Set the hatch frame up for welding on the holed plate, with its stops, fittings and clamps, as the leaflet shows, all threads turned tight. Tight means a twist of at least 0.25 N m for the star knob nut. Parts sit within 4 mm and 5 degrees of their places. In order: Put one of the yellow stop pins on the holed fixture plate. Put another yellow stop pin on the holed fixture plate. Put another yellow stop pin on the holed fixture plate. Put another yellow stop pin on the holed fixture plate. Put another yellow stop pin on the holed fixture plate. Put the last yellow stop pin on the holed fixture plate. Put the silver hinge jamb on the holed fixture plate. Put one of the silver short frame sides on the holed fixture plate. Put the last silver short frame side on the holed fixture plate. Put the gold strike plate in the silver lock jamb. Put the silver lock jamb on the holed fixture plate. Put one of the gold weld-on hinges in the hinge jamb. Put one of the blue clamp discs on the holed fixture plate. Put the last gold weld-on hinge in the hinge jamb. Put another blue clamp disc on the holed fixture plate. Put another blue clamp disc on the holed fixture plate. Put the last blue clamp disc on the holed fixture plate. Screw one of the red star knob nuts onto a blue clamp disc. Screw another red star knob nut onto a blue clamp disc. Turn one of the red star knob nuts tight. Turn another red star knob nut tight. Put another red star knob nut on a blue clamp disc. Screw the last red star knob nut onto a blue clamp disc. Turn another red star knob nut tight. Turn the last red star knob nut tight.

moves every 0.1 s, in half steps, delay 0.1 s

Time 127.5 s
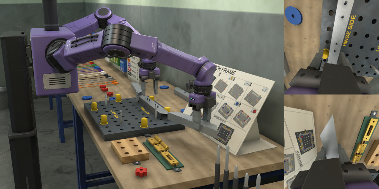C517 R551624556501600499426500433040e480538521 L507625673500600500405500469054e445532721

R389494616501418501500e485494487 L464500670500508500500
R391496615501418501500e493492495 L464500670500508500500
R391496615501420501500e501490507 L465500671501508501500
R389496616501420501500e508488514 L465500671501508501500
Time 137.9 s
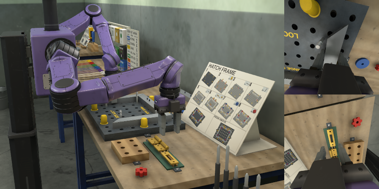C517 R523619524500600500406500465043e444577498 L460636675500600500465500594054e432529734

hold
hold
hold
R494500497 L499486501
R487504495 L501466501500498500500
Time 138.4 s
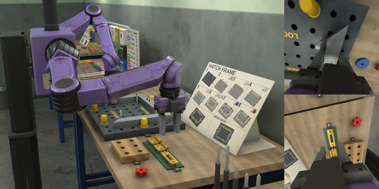C517 R523619524500600500406500465043e444577498 L460637675500600500465500594054e432529734

R473508492 L507434505500488500500
R458512487 L518408508500472500507
R438516481 L533400515500444500500
R425520474e425558510 L549406523499416501506
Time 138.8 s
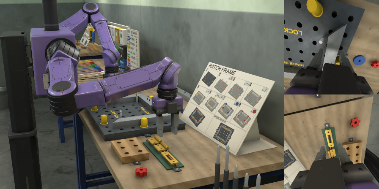C517 R520620523500600500406500465043e441580498 L461629675500600500461500592061e428526735

R411522471e410560515 L564434531499390501500
R404524467e402558520 L575460537499372501507
R402524468e397544522 L583482540500362500500
R406526470e399524517 L585494541500360500506
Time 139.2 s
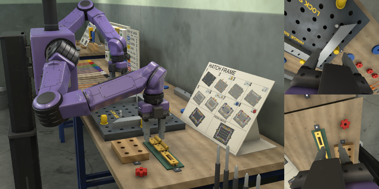C517 R508623519501600500406501465043e428589500 L470617679500600500422500562074e423523737

R419524474e409506513 L579498538501366499500
R431526479e422494510 L572500534500380500500
R450532484e440488506 L557500526501406499500
R465538489e456488505 L542500519500432500500
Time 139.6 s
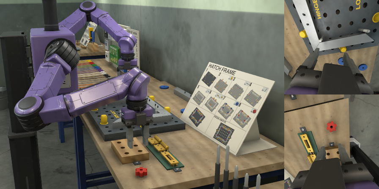C517 R495627515501600500406501465043e414592503 L482617685500600500400500496080e426525736

R480532494e473492503 L524500511501460499500
hold
R496510498
hold
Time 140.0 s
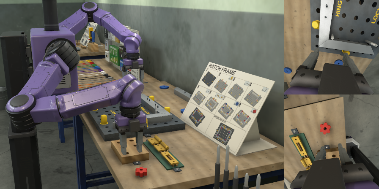C517 R491632513500600500406500465043e408591504 L487617687500600500406500467080e428526735

hold
hold
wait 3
R503500500
hold
